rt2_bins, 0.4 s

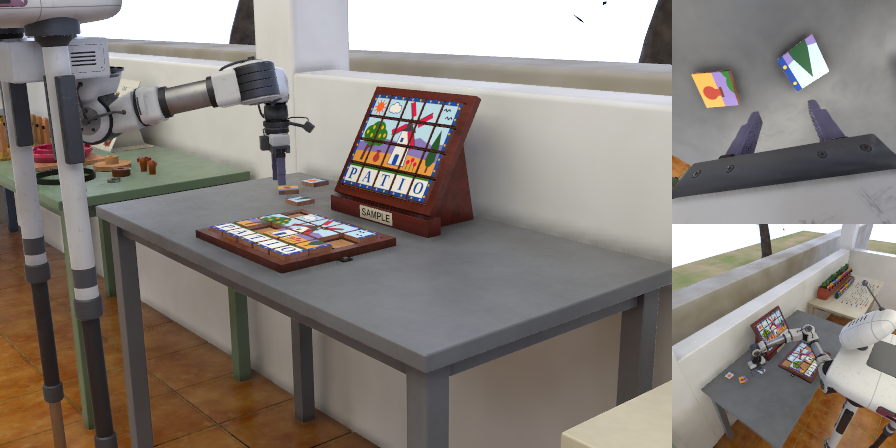R 735 46 63, 0 -1 -100, -39 -92 1, 65. Base. Camera -465 -1823 512, 58 78 -25, 80 -60 -3

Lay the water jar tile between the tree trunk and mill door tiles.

0 175 175 118 127 128 106 104 128 128 128
